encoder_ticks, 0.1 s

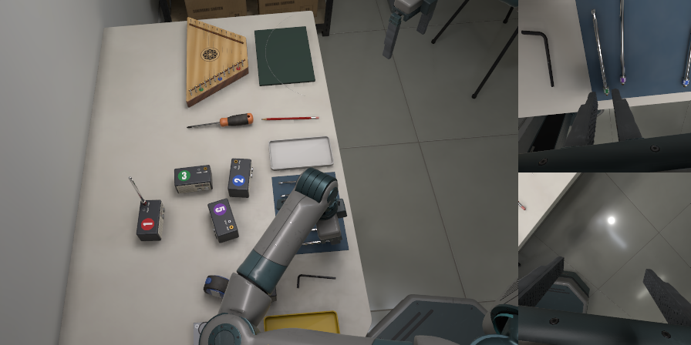R joints 98 38 -83 70 -88 103 -148, 721 -333 213, 0 0 -100, 0 -100 0, 128. L joints 76 45 -78 121 93 -88 -48, 478 156 58, -13 -19 -97, 83 -55 0, 24. Torso joints 629. Camera 228 550 1126, 41 -30 -86, -64 -77 -4
3160,2486,1106,2847,1042,3222,368,128,2914,2559,1166,3428,3105,1043,1499,24,629

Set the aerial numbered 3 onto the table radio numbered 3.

3160,2486,1105,2847,1042,3222,368,128,2889,2568,1171,3419,3104,1066,1476,24,629
